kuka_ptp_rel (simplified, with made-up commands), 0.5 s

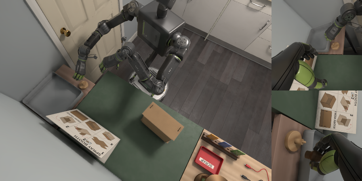R joints 42 36 -39 85 48 -47 -52, 646 -230 101, 61 -27 -74, 40 92 -1, 27, tips 16 27 124, 21 70 125, 3 68 125, -12 63 121, -27 66 110. L joints 71 17 -43 111 54 -101 29, 470 8 328, 9 -1 -100, -78 63 -8, 73, tips 15 -3 124, 21 -91 125, 4 -90 126, -12 -91 122, -28 -93 108. Torso joints 423. Base. Camera 721 499 1177, -29 -28 -91, -74 67 3

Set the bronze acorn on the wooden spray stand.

R: PTP_REL {A1 -0.02, A2 -3.75, A3 -1.01, A4 1.44, A5 -6.69, A6 -2.13, A7 5.78}
R: GRIP(12.6)
R: SET_thumb({thumb_x -1.2, thumb_y -0.1, thumb_z -0.3})
L: PTP_REL {A1 0.02, A2 -0.03, A3 -0.02, A4 0.04, A5 -0.01, A6 -0.04, A7 0.06}
L: GRIP(72.7)
